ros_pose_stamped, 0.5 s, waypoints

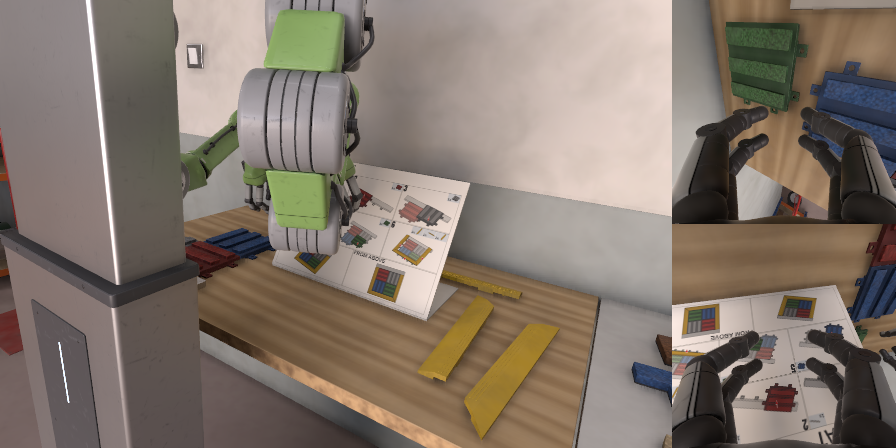R 378 -33 966, 31 17 -93, 3 98 19, 53, tips 19 -35 147, 18 35 146, -18 35 146, -18 -35 146. L 506 273 891, 42 8 -90, -90 -9 -43, 35, tips 18 26 147, 18 -25 146, -18 -26 146, -18 26 146. Base. Camera -383 -544 1227, 80 52 -31, 56 -82 6
right_pose: {position: {x: 0.3780, y: -0.0326, z: 0.9663}, orientation: {x: 0.029, y: 0.983, z: 0.092, w: 0.156}}
right_gripper: {position: 0.0534}
right_thumb: {thumb_x: 0.0185, thumb_y: -0.0348, thumb_z: 0.1465}
right_index: {index_x: 0.0184, index_y: 0.0346, index_z: 0.1464}
right_middle: {middle_x: -0.0184, middle_y: 0.0346, middle_z: 0.1464}
right_ring: {ring_x: -0.0184, ring_y: -0.0347, ring_z: 0.1462}
left_pose: {position: {x: 0.5062, y: 0.2730, z: 0.8905}, orientation: {x: -0.726, y: 0.651, z: -0.134, w: 0.174}}
left_gripper: {position: 0.0352}
left_thumb: {thumb_x: 0.0184, thumb_y: 0.0257, thumb_z: 0.1467}
left_index: {index_x: 0.0184, index_y: -0.0255, index_z: 0.1462}
left_middle: {middle_x: -0.0184, middle_y: -0.0261, middle_z: 0.1464}
left_ring: {ring_x: -0.0184, ring_y: 0.0259, ring_z: 0.1464}
base: {forward: 0.0000, left: 0.0000, turn_left: 0.000}

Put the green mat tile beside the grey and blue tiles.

right_pose: {position: {x: 0.3781, y: -0.0325, z: 0.9662}, orientation: {x: 0.029, y: 0.983, z: 0.092, w: 0.158}}
right_gripper: {position: 0.0536}
right_thumb: {thumb_x: 0.0185, thumb_y: -0.0351, thumb_z: 0.1466}
right_index: {index_x: 0.0184, index_y: 0.0349, index_z: 0.1465}
right_middle: {middle_x: -0.0184, middle_y: 0.0352, middle_z: 0.1469}
right_ring: {ring_x: -0.0184, ring_y: -0.0353, ring_z: 0.1467}
left_pose: {position: {x: 0.5453, y: 0.2512, z: 0.8705}, orientation: {x: -0.903, y: 0.366, z: -0.197, w: 0.113}}
left_gripper: {position: 0.0351}
left_thumb: {thumb_x: 0.0184, thumb_y: 0.0259, thumb_z: 0.1463}
left_index: {index_x: 0.0184, index_y: -0.0258, index_z: 0.1463}
left_middle: {middle_x: -0.0184, middle_y: -0.0264, middle_z: 0.1464}
left_ring: {ring_x: -0.0184, ring_y: 0.0262, ring_z: 0.1465}
base: {forward: -0.0001, left: 0.0002, turn_left: 0.000}
